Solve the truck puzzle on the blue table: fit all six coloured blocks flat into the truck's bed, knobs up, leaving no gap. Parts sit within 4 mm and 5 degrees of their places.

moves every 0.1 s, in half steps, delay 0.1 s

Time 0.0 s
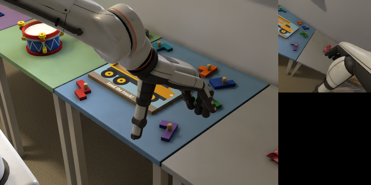C534 R509644440501600500582499558136t521485675i530648677m506649678r482650673l460647646e388551437

hold
B503502500
B512508500
B525516500
B536523500
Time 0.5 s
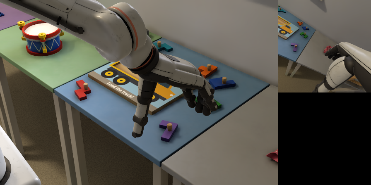C534 R510644443501600501582499558136t521484675i530648677m506649678r482650673l460647646e389551439

B544528500
B548531500
B549532500
B547531500
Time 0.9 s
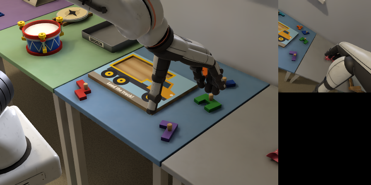C534 R519644466501600501582499558136t521484675i530648677m506649678r482650673l460647646e397551459

B542528500
B534523500
B524516500
R498498496 B512508500
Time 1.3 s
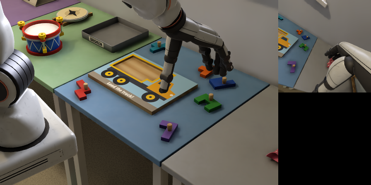C534 R526644485500600500582500558136t521484675i530648677m506649678r482650673l460647646e405551480

hold
hold
hold
hold
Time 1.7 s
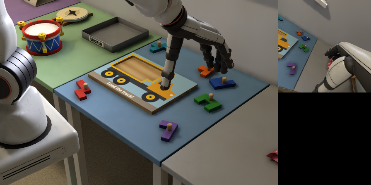C534 R527644486501600500582499558136t521484675i530648677m506649678r482650673l460647646e406551483

hold
hold
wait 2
Ri501500500m501500500r500485502l500497502
Ri503500500m502500500r501441491l502469509
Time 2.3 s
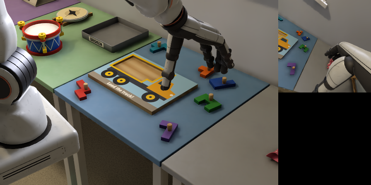C534 R527644487501600500582499558136t521484675i530648677m506649678r482650673l460647646e406551483

Ri503500500m503500500r502416458l509424494
Rr503429424l510414454
Rr501468434l505446433
Ri501500500r501494465l502484452
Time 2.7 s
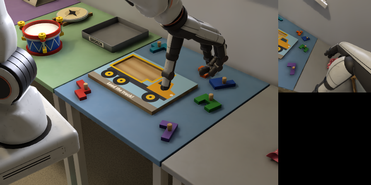C534 R527644487501600500582499558136t521484675i533648677m508649678r484562630l468570638e406551483

Rl500501479
Ri500498501r501500497l501501493
R502500507t500506501i500491501m500494500
R506500515500498500500t500511502i500486501m500488500
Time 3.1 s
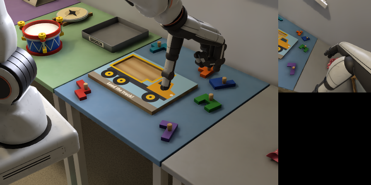C534 R527644487501600500582499558136t521484675i534648677m509649678r485557595l469555587e406551483

R514498534500494500500t500512501i500488500m500488500
R520498555500490500500t500513500i500490499m500488500
R528500574500486500500t500510500i500489500m500488500
R533500587500486500500t500511500i500488500m500488500
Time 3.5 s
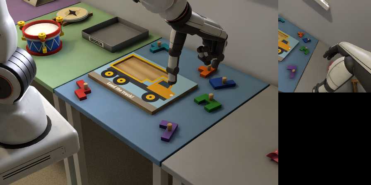C534 R530644494500600500579500561114t522498677i533632678m509636678r486557594l469555585e409551482

R536500593500484500500t500512500i500487500m500488500
R538500597503484500500t500511500i500488500m500488500
R538500597503484500500t500510500i500488500m500488500
R536500596502484497500t500510500i500488500m500488500
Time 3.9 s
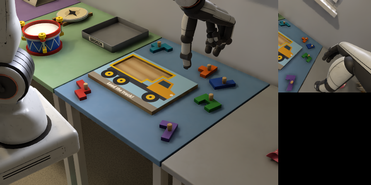C534 R538644514499600499571501570084t521513677i533616678m509620678r486557594l469555585e420551483

R536506596502484497500t500510500i500488500m500488500
R536518593504484498500t500510500i500488500m500488500
R532528582504486498500t500510500i500488500m500488500
R523532562502490497500t500510500i500489500m500488500
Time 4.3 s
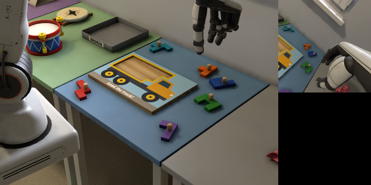C534 R546646534499600499562501578057t521524677i533601678m509604678r486557594l469555585e433554487

R517530547502492497500t500511500i500495500m500489500
R515530542504492498500t500511500i500496500m500495500
R516540541503494500500t500501500m500499500
R516550541501494498500t500508498i500493499m500495498r500501498l501501498
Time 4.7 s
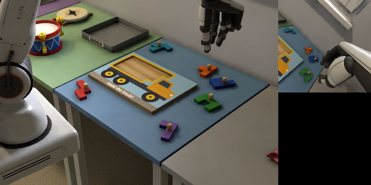C534 R551653547499600499556501583032t522537677i533591678m509591678r486557594l469555585e442557491

R511546532501494498500t500503500i500499500m500498500r500501500l501500499
R505532517t500507499i500498499m500498499
R502514504t501515496i499495498m500494498r500500497l500500497
R498504499t500501500i500501500m501500500r500500501l500500501
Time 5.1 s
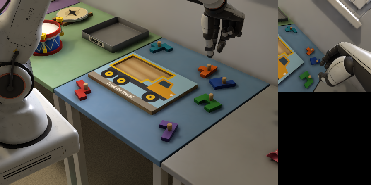C534 R554663554499600499553501585024t522543676i533587678m509589677r486558593l470555584e449561495

Ri500504501m500502501l500500501
Rm500504502
hold
hold
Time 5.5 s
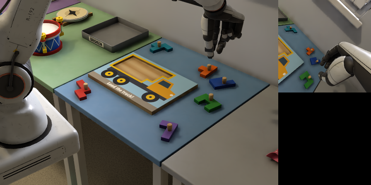C534 R554663554500600500553500585023t522545676i533589678m509589678r486557594l469555585e449561495

hold
R497496498
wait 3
R498500499
R498506499e500508500
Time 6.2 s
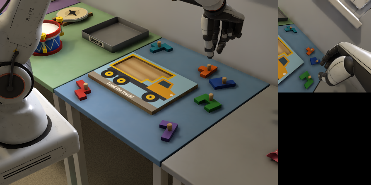C534 R554663553500600500553500585024t522544676i533589678m509589678r486557594l469555585e449561495

R498518499e500522500
R498532499e500536500
R498542499e502542501
R498552499e504544501
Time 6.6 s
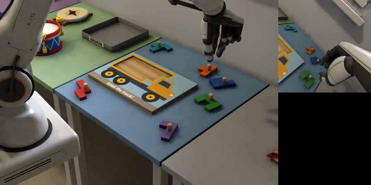C534 R554667553500600500553500585024t522544676i533589678m509589678r486557594l469555585e449565495

R498548499e503542500
R498540499e500540500
R498534499e498540499
R498536499e500540500
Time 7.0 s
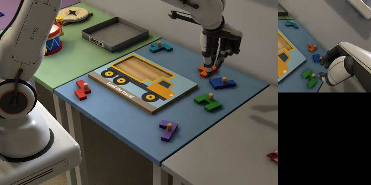C534 R554678553500600500553500585024t522544676i533589678m509589678r486557594l469555585e450574495

R498536499e500540500
R498540499e500540500
R497538500e500540500
R497538500e500540500
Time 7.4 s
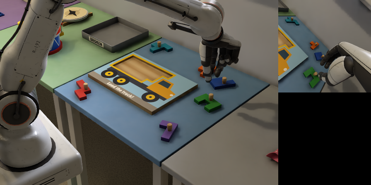C534 R554687553500600500553500585024t522544676i533589678m509589678r486557594l469555585e450583495

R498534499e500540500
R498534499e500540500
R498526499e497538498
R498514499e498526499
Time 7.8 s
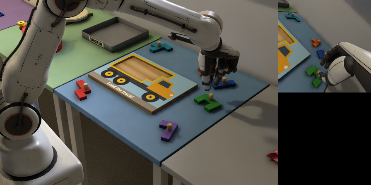C534 R553695553500600500553500585024t522544676i533589678m509589678r486557594l469555585e450592495

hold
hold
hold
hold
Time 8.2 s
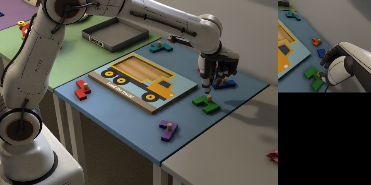C534 R554697553500600500553500585024t522544676i533589678m509589678r486557594l469555585e449595494

hold
R492502488t500503500i500497500m500497500
R484506475i500499500m500498500r500500499
R476510460t500506499i500497500m500497499r500500497l501501497
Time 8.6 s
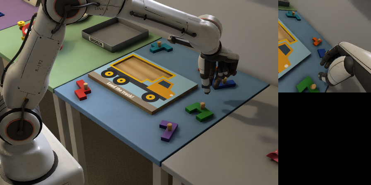C534 R553698553500600500553500585023t522545676i533589678m509589678r486557594l469555585e449595494

R469512452t499500500i501500500m500499500r500499500l501500500
R472512458500498500500t500503499i500498499m500498499r500500499l501500499
R481510469t500497501i501500500m500501500r500500502l500500502
R490520484t500502500i500498500m500499500r500501500l500500501
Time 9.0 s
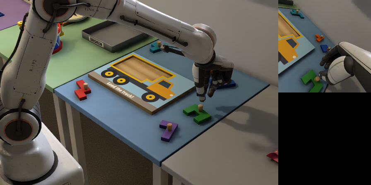C534 R547700544500600500553499585017t521548676i534587678m509586678r486557593l470556584e444592491

R495528493t500499501i500500501r500500501
R498532499t500504500i500496500m500496500
R497538500i500495500m500496500
R497540500i500495500m500496500
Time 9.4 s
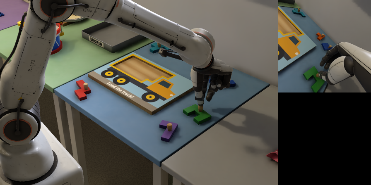C534 R546702542500600500553500585015t522549676i534585678m509584678r486557594l470556585e444592490

R499538502503500500500i500495500m500496500
R498538503t499502501i500495500m500496500
Ri500495500m500496500
Rt499498500i500495500m500495500
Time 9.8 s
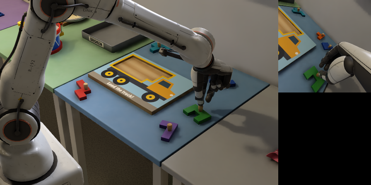C534 R546702541500600499553501585007t522550676i534578678m509579678r486557594l470556585e444592490

Rt499497500m500495500
Rt499504499i499498499m500500499l500500499
Rt500508499i499498499m500500499r500500497l500500497
Rt500511498i499497498m500499498r500500496l501501496
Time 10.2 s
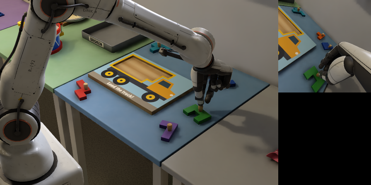C534 R546702541500600499553501585003t522550676i534574678m509574677r486557594l470556585e444592490

Rt500511498r500500496
R499538504r500500496l501501496
Rr500500496
Rr500501496l501501497
